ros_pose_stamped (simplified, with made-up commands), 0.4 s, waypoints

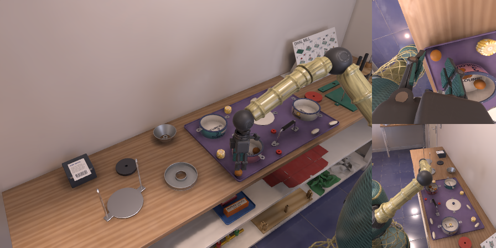R 622 184 90, -7 6 -100, 72 -69 -9, 50. Base. Camera 135 975 1087, 55 -53 -65, -71 -71 -3
pose: {position: {x: 0.6222, y: 0.1838, z: 0.0900}, orientation: {x: -0.918, y: -0.393, z: 0.022, w: 0.040}}
gripper: {position: 0.0498}
base: {forward: 0.0000, left: 0.0000, turn_left: 0.000}

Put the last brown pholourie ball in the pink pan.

pose: {position: {x: 0.6222, y: 0.1823, z: 0.0353}, orientation: {x: -0.918, y: -0.393, z: 0.022, w: 0.041}}
base: {forward: 0.0001, left: 0.0000, turn_left: 0.000}
